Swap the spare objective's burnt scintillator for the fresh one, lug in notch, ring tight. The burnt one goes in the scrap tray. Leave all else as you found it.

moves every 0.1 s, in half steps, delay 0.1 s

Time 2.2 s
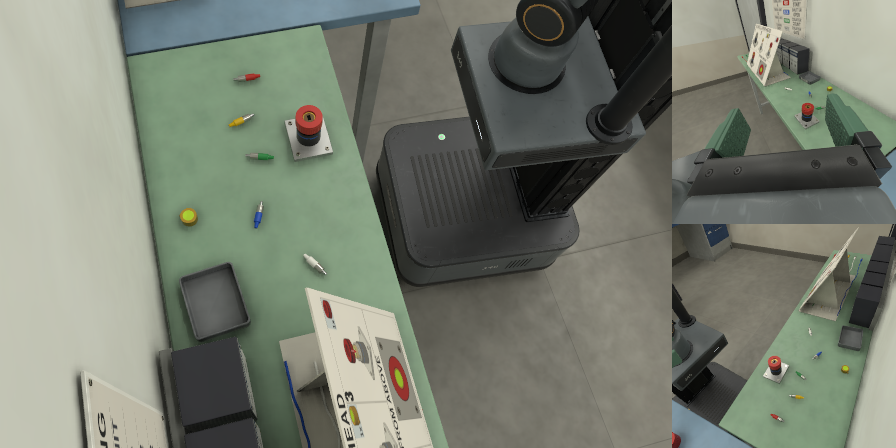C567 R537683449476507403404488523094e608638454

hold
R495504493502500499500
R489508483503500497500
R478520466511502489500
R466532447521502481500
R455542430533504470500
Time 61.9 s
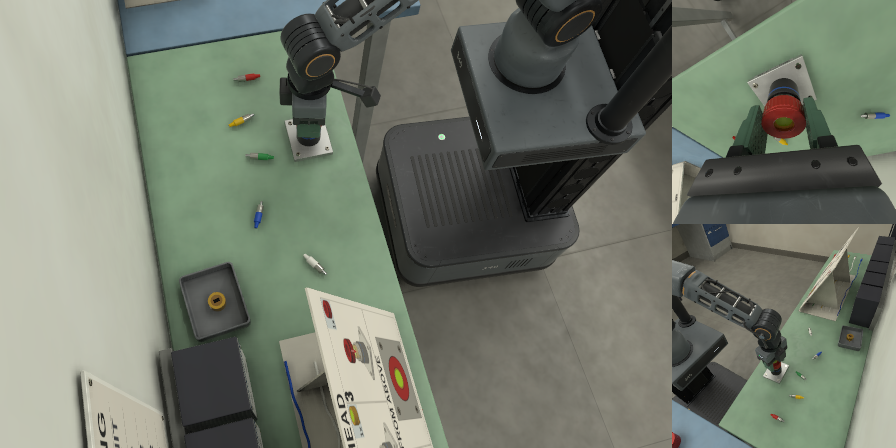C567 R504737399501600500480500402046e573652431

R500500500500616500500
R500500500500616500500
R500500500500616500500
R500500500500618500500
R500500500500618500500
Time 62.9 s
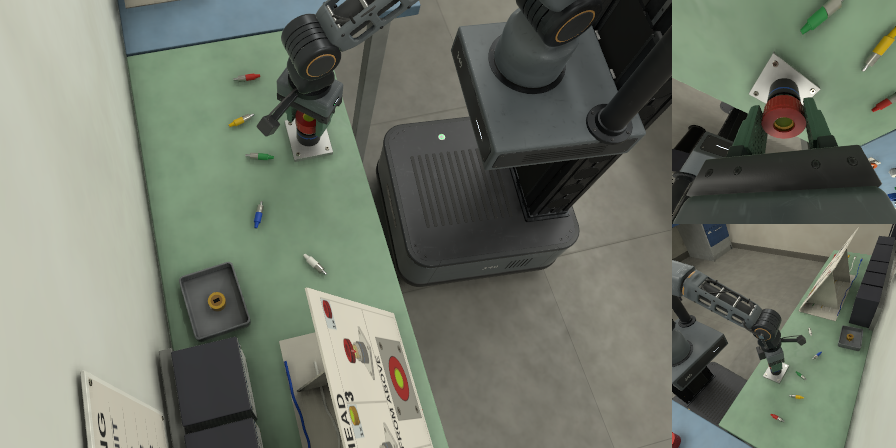C567 R504737399501600500423501563046e573652431

R500500500500558500508
R500500500500528500500
hold
hold
R500500500500500500500
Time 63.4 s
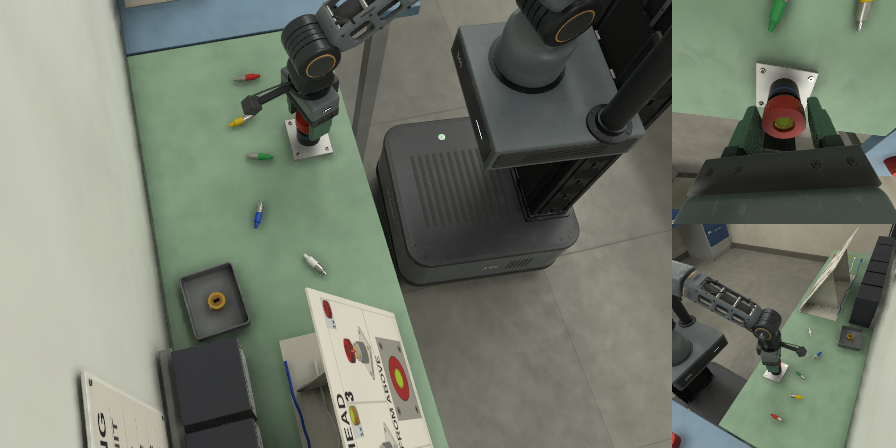C567 R504737399501600500443500582054e573652431

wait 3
R500500500500466500500
R500500500500428500500
R500500500500402500500
R500498500500390500500
R501498502500386500500
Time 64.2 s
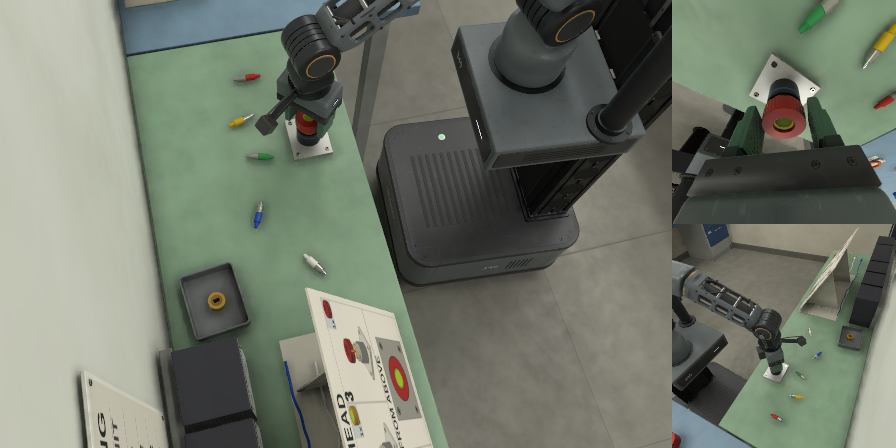C567 R504737399501600500406501533054e573652431

R500500500499384498500
R500500500499384498500
R500500500498384501500
R501500502498384501500
R500500500500384500500
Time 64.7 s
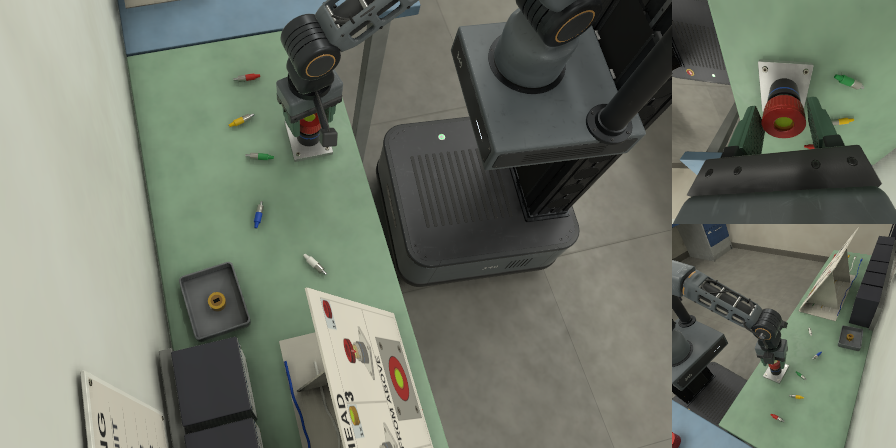C567 R504737399501600500424500435054e573652431

R500500500500384500500
R500500500500384500500
R500500500500386500500
R500500500500384500500
R500500500498384501500
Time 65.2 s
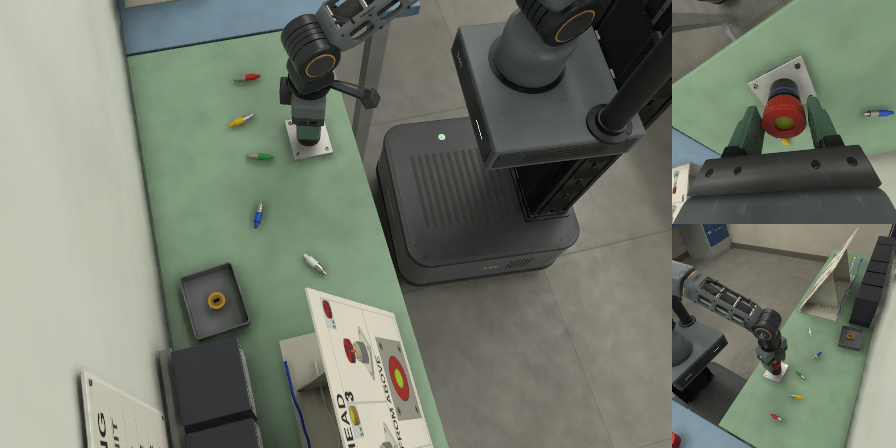C567 R504737399501600500518500402054e573652431

R500500500498384501500
R500500500500386500500
R500500500500384500500
R500500500500384500500
R500500500500384500500
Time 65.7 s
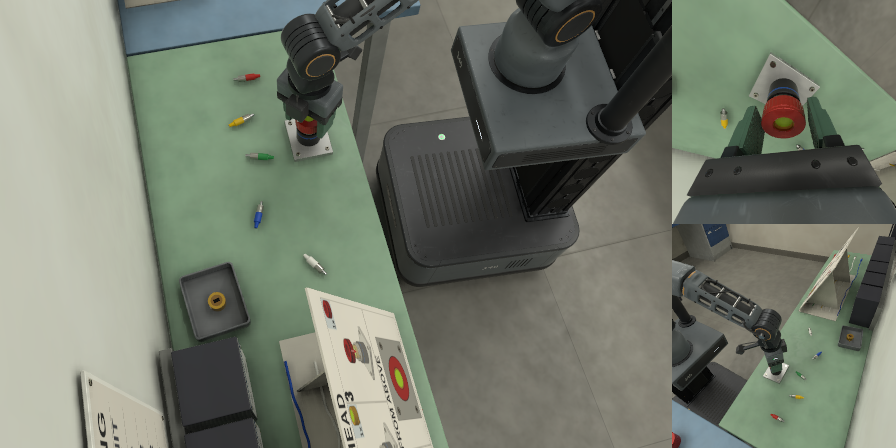C567 R504737399501600500594499465054e573652431

R500500500500384500500
R500500500500386500500
R500500500498394501500
R500500500498410501481
R501500502500444500500
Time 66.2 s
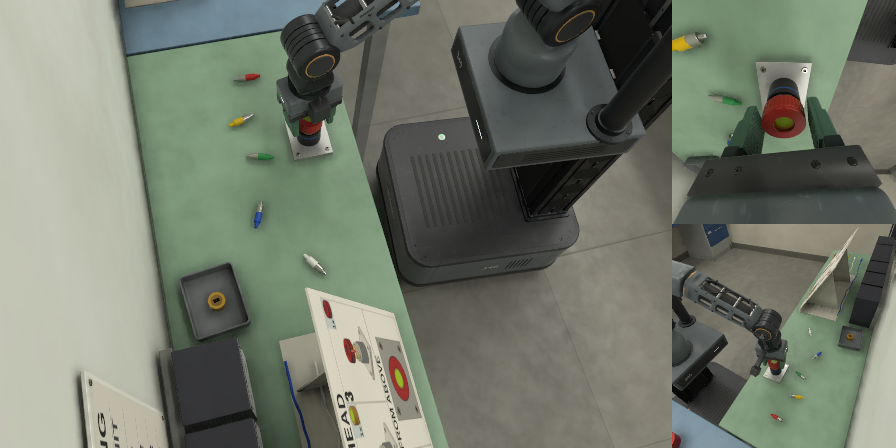C567 R504737399501600499582499557054e573652431

R501500502500472500500
hold
hold
hold
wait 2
R500500500500536500500
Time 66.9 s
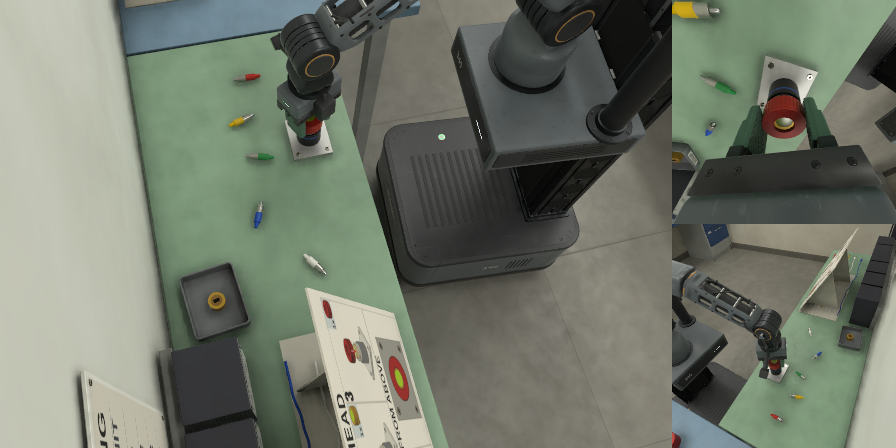C567 R504737399501600500574499567047e573652431

R500500500500574500500
R500500500500598500500
R500500500502608499500
R500500500502616499500
R500500500502616499500
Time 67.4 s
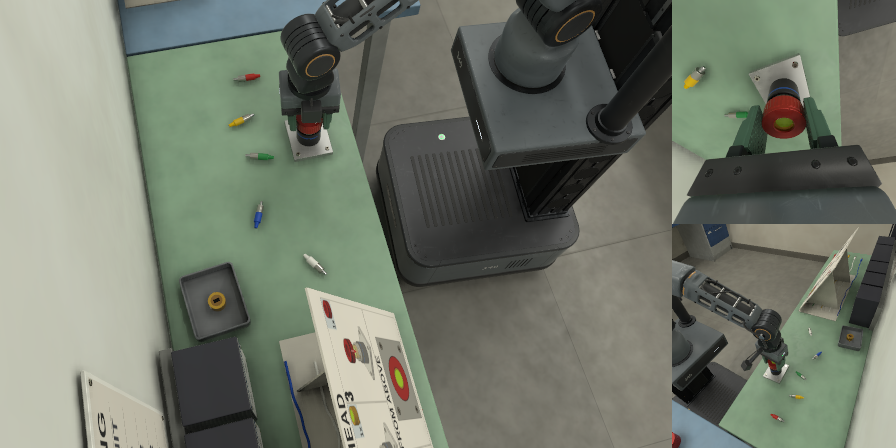C567 R504737399501600500599499489047e573652431

R500500500500616500500
R500500500500616500500
R500500500500618500500
R500500500500616500500
R500500500500616500500
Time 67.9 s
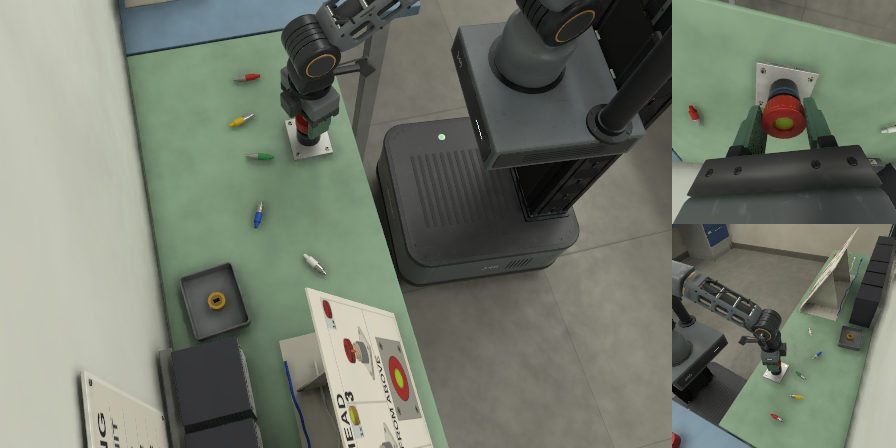C567 R504738399501600500540499408047e573652431

R500500500500616500500
R500500500500616500500
R500500500499616498500
R500500500499616498500
R500500500502616499500
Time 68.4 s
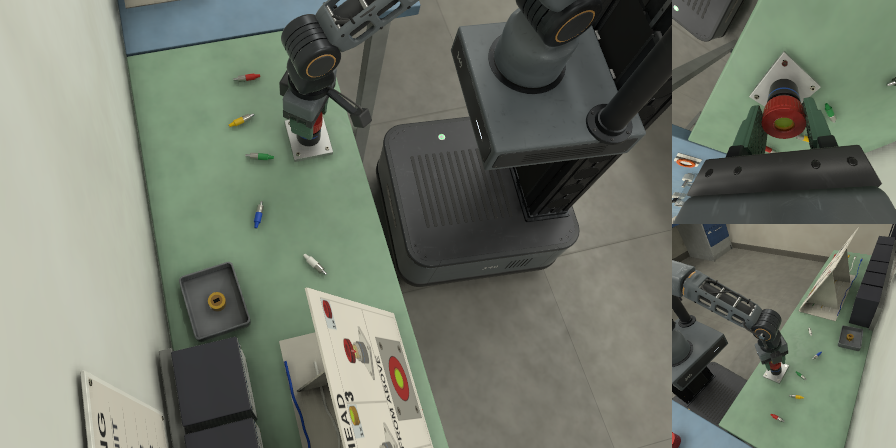C567 R504738399501600499441500419047e573652431

R500500500502616499500
R500500500502616499500
R501500502500616500500
R501500502499616498500
R501500502499616498500
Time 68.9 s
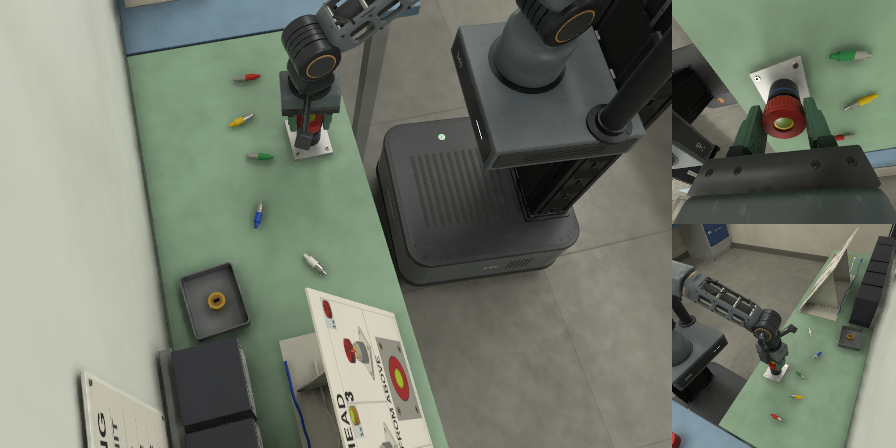C567 R504738399500600500400500510047e573652431

R501500502501614497500
R501500502501606497500
R500500500501590497514
R500500500500558500508
R500500500500528500500
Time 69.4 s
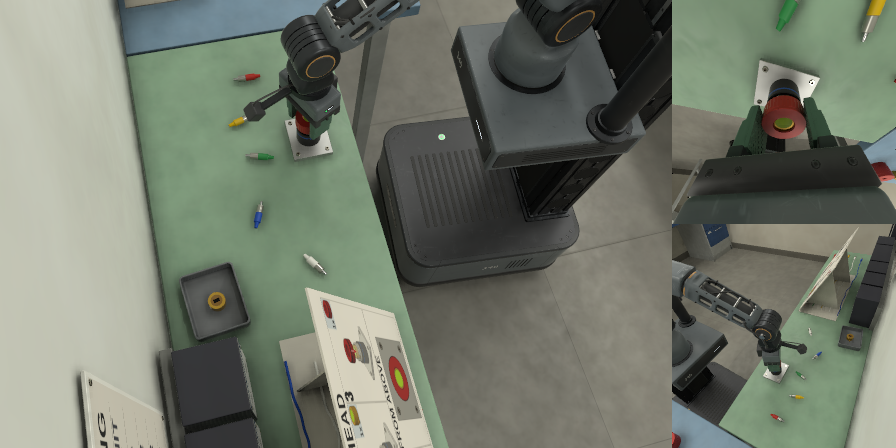C567 R504738399501600500441500580047e573652431

hold
hold
hold
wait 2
R500498500500466500500
R500498500500428500500
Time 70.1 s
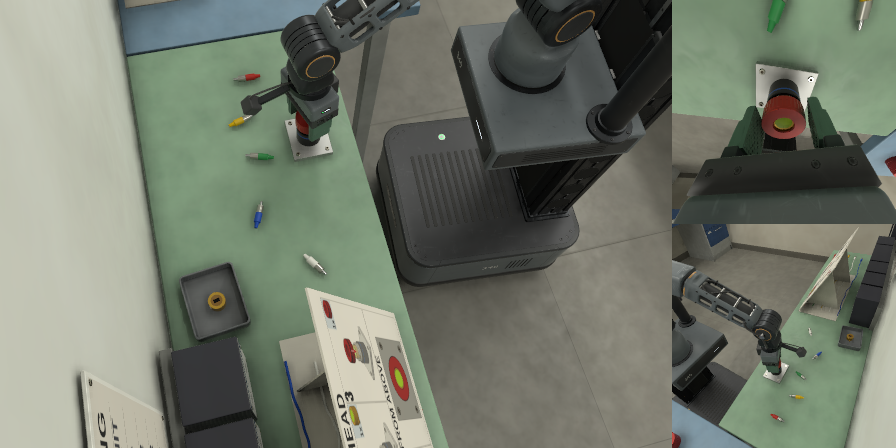C567 R504738399501600500442500582055e572652431

R500500500500402500500
R500500500500392500500
R500500500500386500500
R501500502497384499500
R501500502497384499500
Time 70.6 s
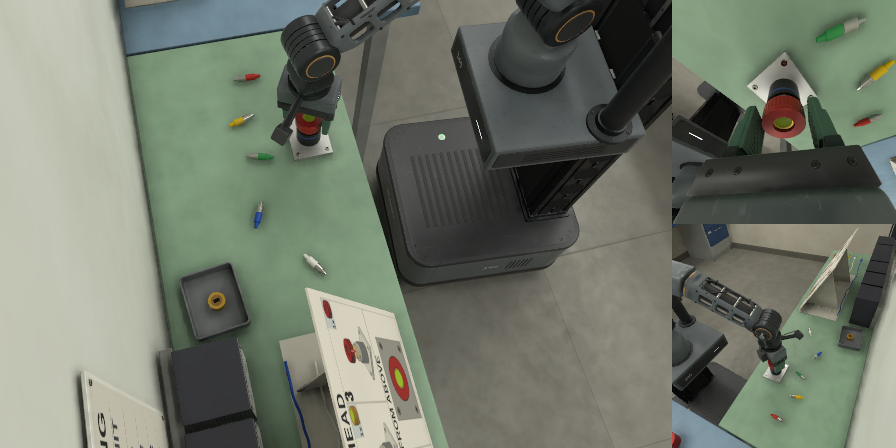C567 R504738399501600500400501503055e573652431

R500500500500384500500
R500500500501386502500
R500500500500384500500
R500500500500384500500
R500500500500384500500
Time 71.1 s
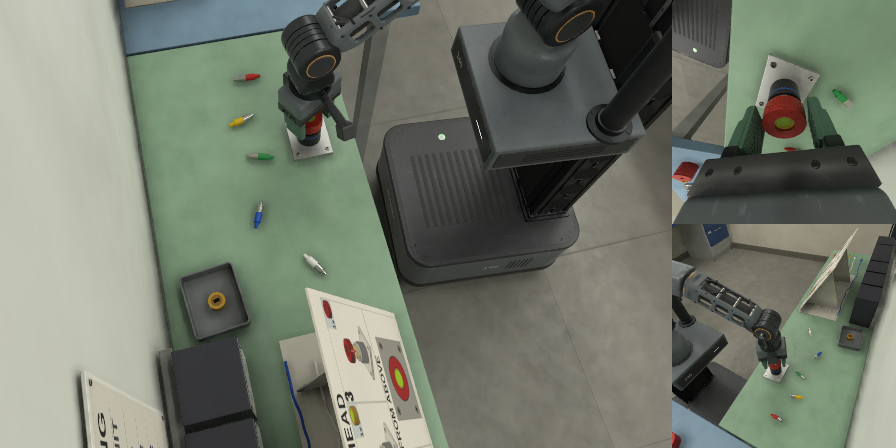C567 R504738399501600500447500415055e573652431

R500500500500384500500
R500500500500386500500
R500500500500384500500
R500500500499384498500
R500500500499384498500
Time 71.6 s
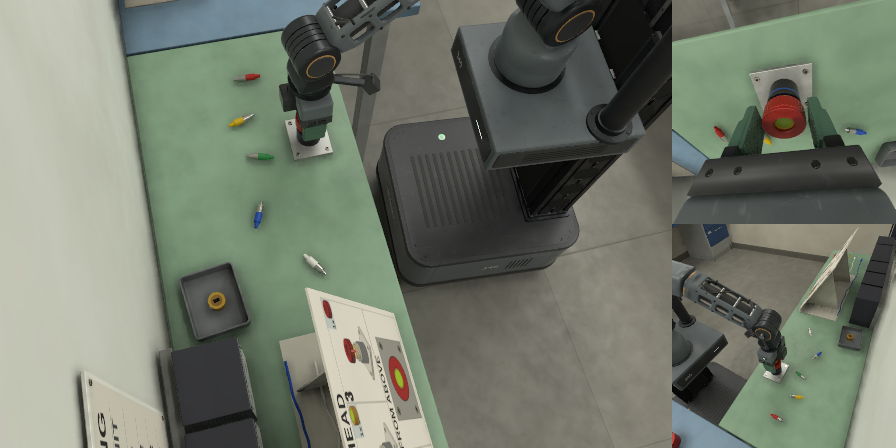C567 R504738399501600500547500412055e572652431

R500500500498386501500
R500500500498384501500
R500498500500384500500
R500500500500384500500
R500500500498386501500
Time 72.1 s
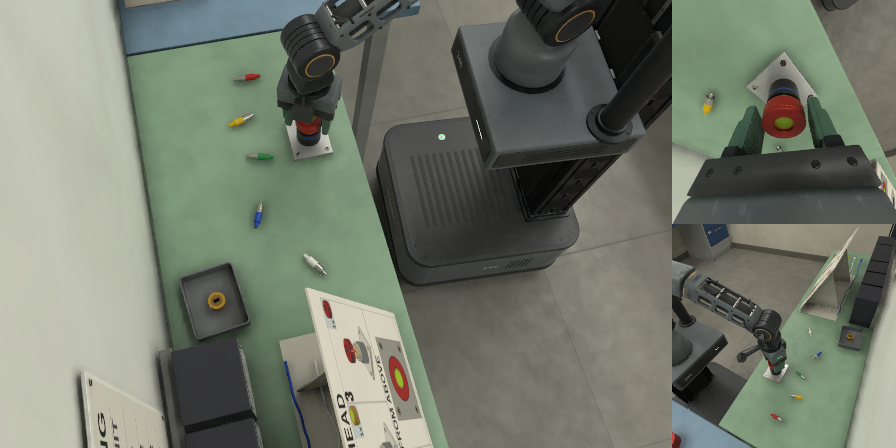C567 R504738399501600500600499495055e572652431

R501500502498396501500
R500500500500412500481
R500500500501442502500
R500500500500472500500
hold
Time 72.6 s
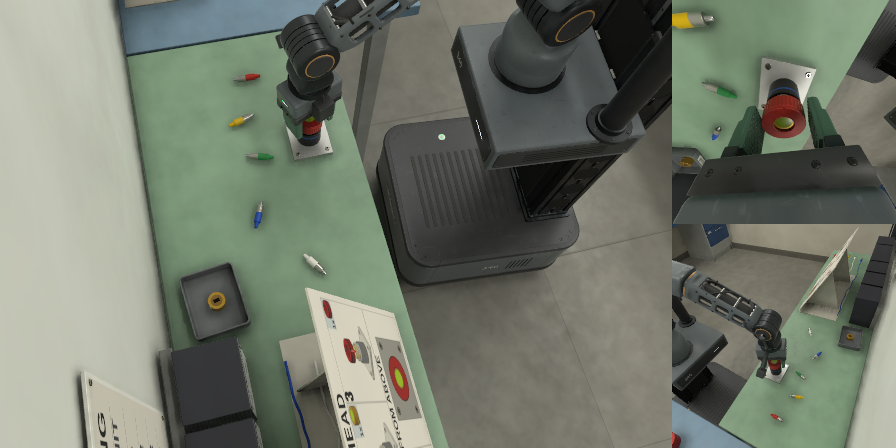C567 R504738399501600500577499564055e573652431

R500500500500498500500
hold
hold
hold
hold
R500500500500530500500
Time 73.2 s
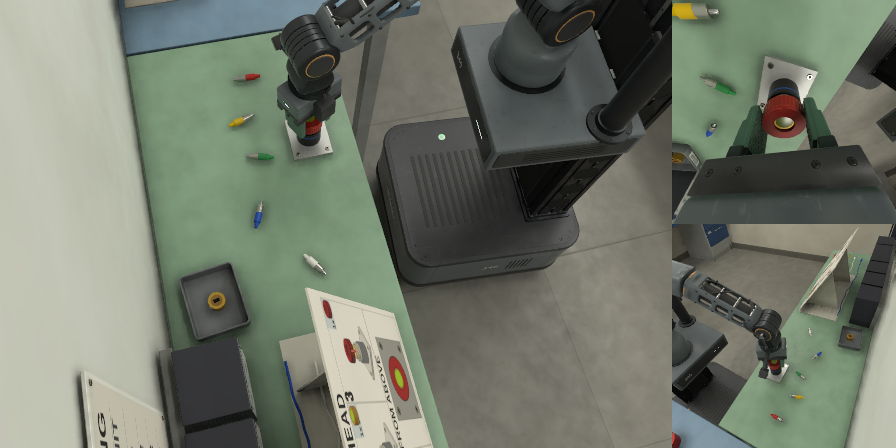C567 R504738399501600500575499566046e573652431

R500500500500560500500
R500500500500588500500
R500500500500604500500
R500500500502614499500
R500500500502616499500
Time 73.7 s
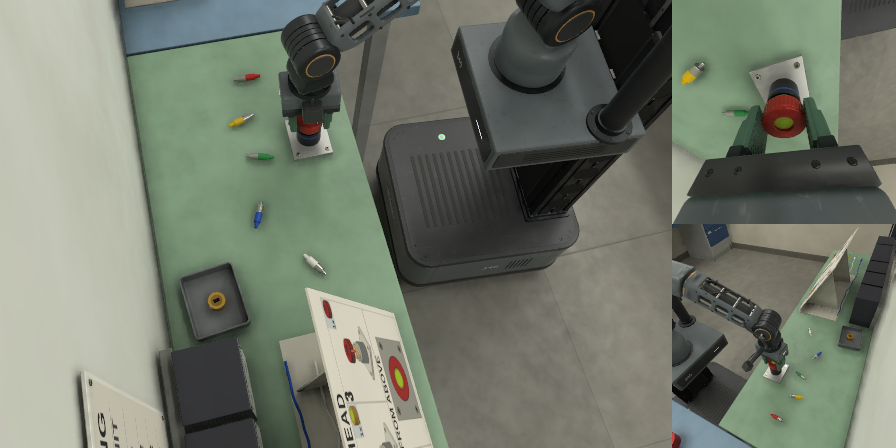C567 R504738399501600500600499494046e573652431

R500500500500616500500
R500500500500616500500
R500500500500618500500
R500500500500618500500
R500500500500616500500
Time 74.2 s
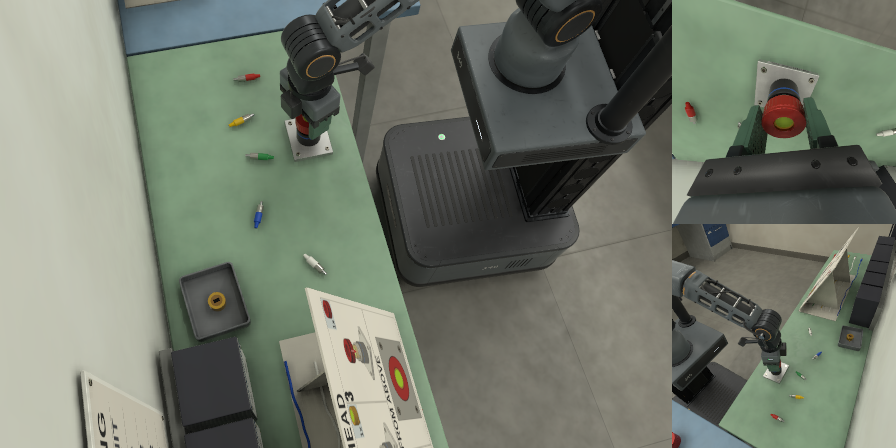C567 R504738399501600500544500410046e573652431

R500500500500614500500
R500500500499616498500
R500500500499616498500
R500500500500616500500
R500500500500614500500
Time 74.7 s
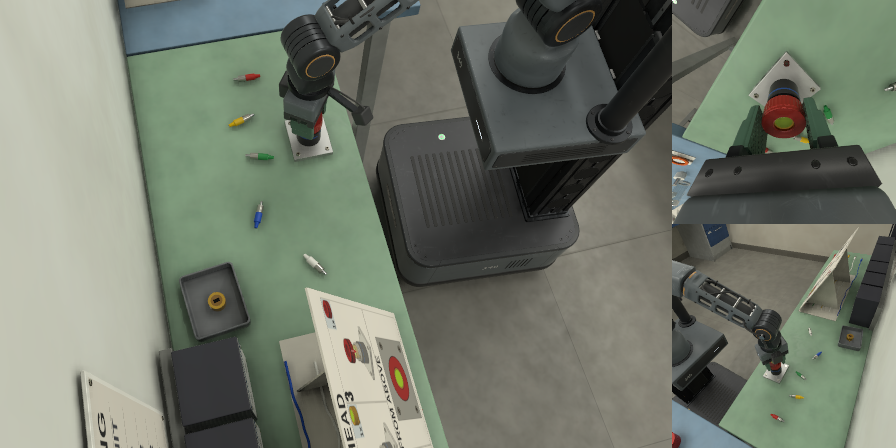C567 R504738399501600500445500416046e573652431

R500500500502598499500
R500500500502582499500
R500500500500574500500
R500500500500572500500
R500500500499564498500
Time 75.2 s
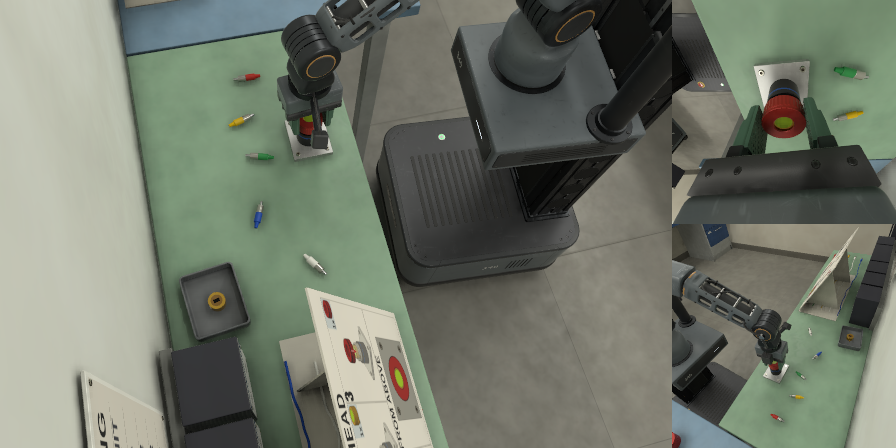C567 R504738399500600500403500478046e573652431

R500500500499556498500
R500500500500540500500
R500500500502526499500
hold
R500500500499504498500
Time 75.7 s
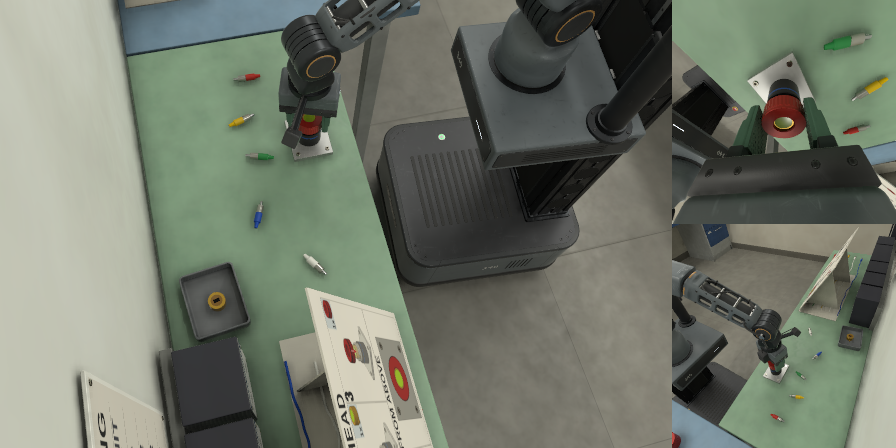C567 R504738399501600500400501510046e573652431

hold
hold
R500500500500514500500
R500500500500526500500
R500500500500520500500
hold
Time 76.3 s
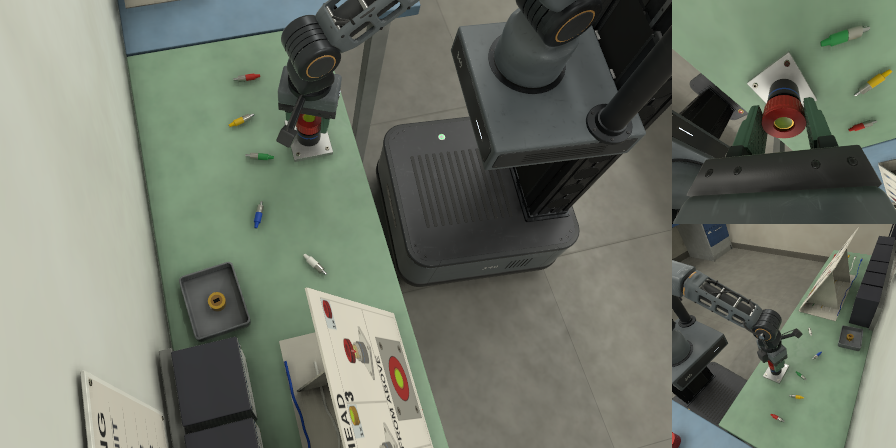C567 R504738399501600500402501520047e573652431

hold
R500500500500516500500
R500500500499528498500
R500500500499522498500
R501500502
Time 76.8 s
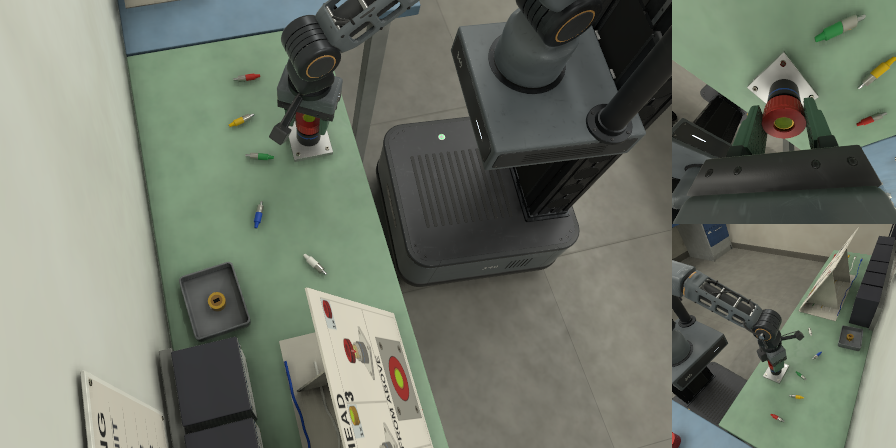C567 R504738399501600499405501532047e572652431

hold
hold
R501500502502538499500
R501500502502568499500
R500500500500554500500
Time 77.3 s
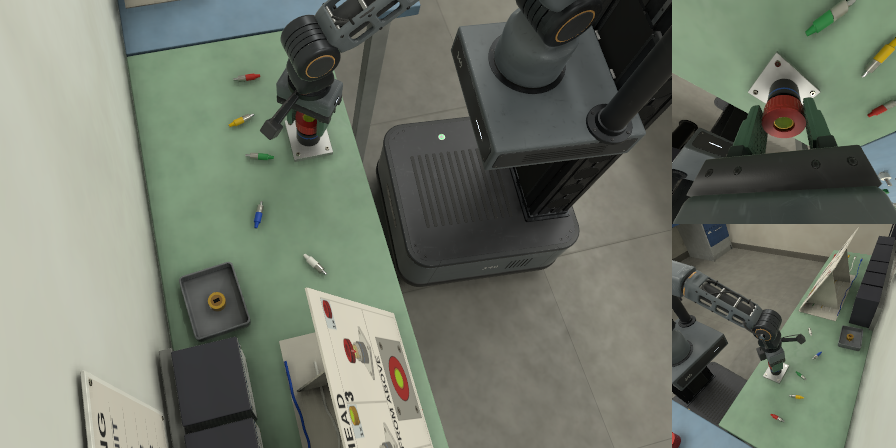C567 R504738399501600500416501554047e572652431

R500500500500524500500
hold
hold
R500500500500502500514
hold
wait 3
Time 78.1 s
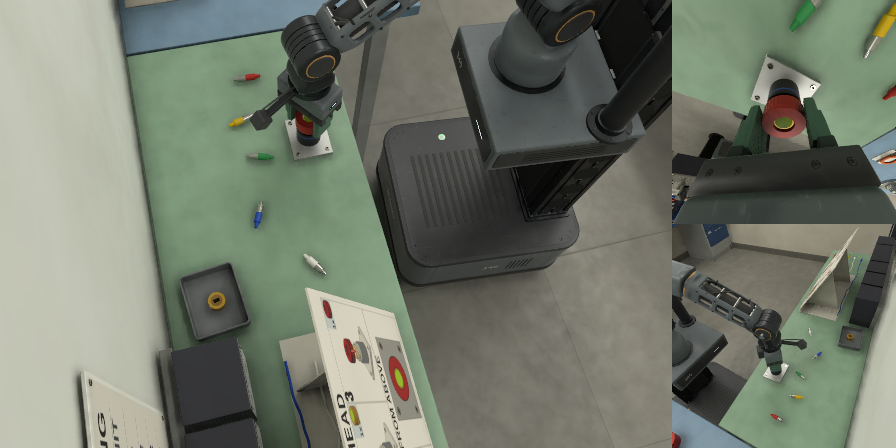C567 R504738399501600500422501562050e572652431

hold
R500498500
R501488502
R503474501
R507450502494500502500
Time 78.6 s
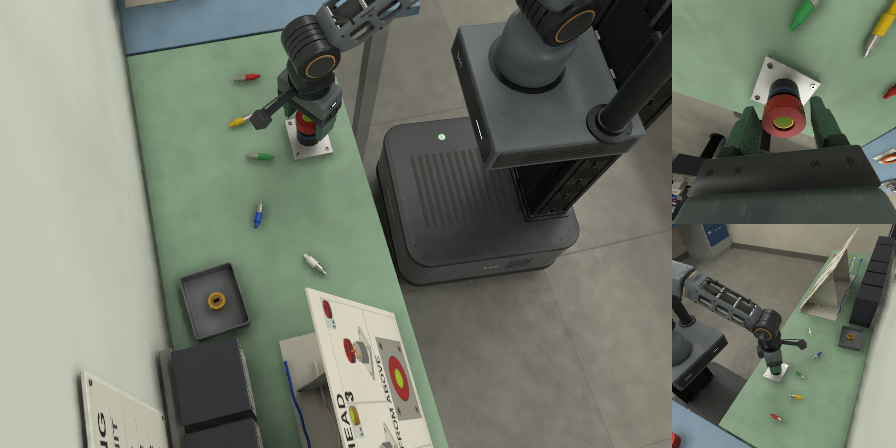C567 R504736399501600500422501563061e573651432

R512432502488498507510
R517424506469492519500
R523428504452488532500
R529434508442486538500
R533442508443488540500
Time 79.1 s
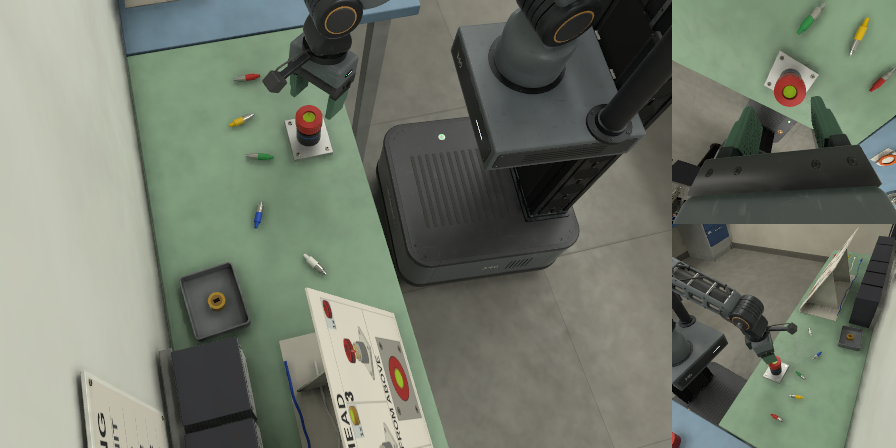C567 R508719400486595474418503557070e592641442

R535446512448490538500
R537450513457492534500
R530460512471496524500
R520474507485498512500
R510488503495498504500
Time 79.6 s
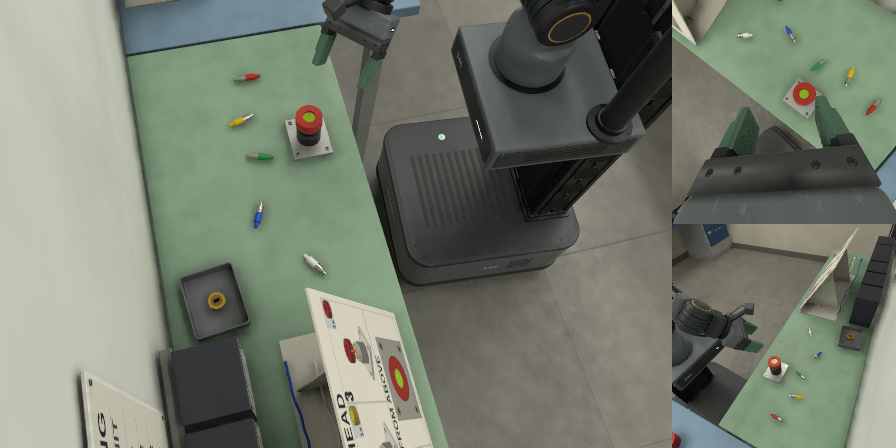C567 R517707403464572440414500551071e611638449

R503496501498498501500
R500500500
hold
hold
hold
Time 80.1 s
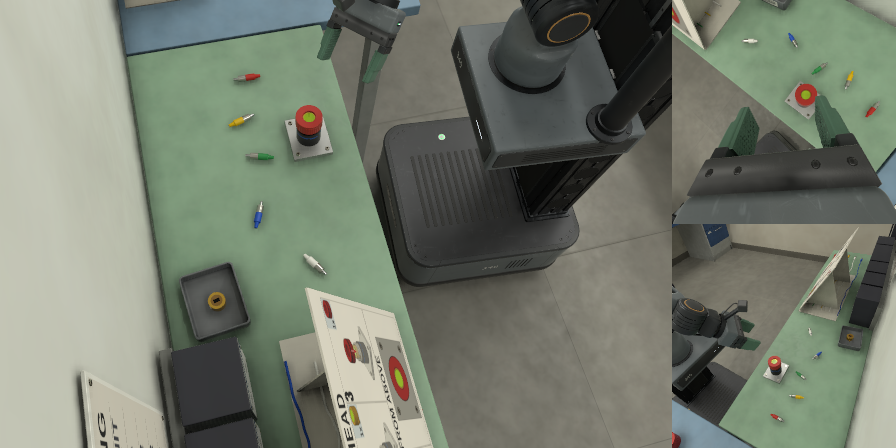C567 R518706403464571439413500550071e611638450

hold
hold
hold
hold
hold
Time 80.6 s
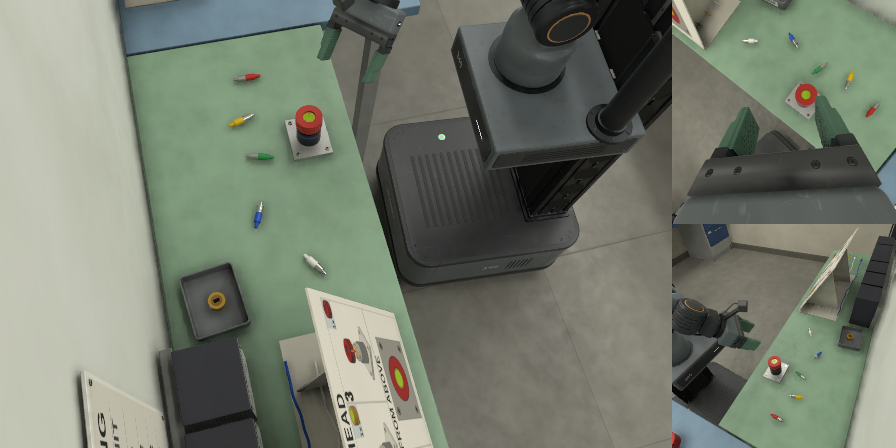C567 R518706403464571439413500550071e611638450

done
